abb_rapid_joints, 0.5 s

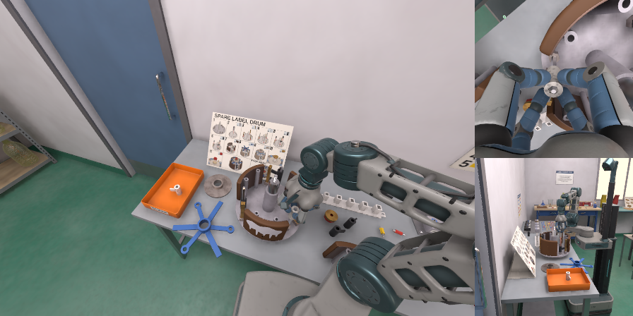R joints 34 -82 -18 132 0 66 37, 353 76 193, 0 0 -100, 98 18 0, 19, tips 0 -19 156, 20 0 156, 0 19 156, -21 0 157. Torso joints 585. Base. Camera 18 186 740, 68 20 -71, 28 -96 0
MoveAbsJ [34.4,-81.6,-17.6,131.6,-0.2,66.1,36.9], vmax, fine, tool0;
g_MoveTo 18.8;
Set_thumb [0.0,-19.0,155.7];
Set_index [20.0,0.0,156.4];
Set_middle [0.0,18.8,156.3];
Set_ring [-21.3,0.0,156.9];
Set_torso [585.4];
Set_base [0.0,0.0,0.0];

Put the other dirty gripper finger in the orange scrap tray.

MoveAbsJ [32.2,-79.5,-20.6,119.2,-0.7,81.8,37.4], vmax, fine, tool0;
g_MoveTo 4.3;
Set_thumb [0.0,-9.2,151.1];
Set_index [0.1,0.0,145.4];
Set_middle [0.0,-0.4,145.6];
Set_ring [-0.3,0.0,145.6];
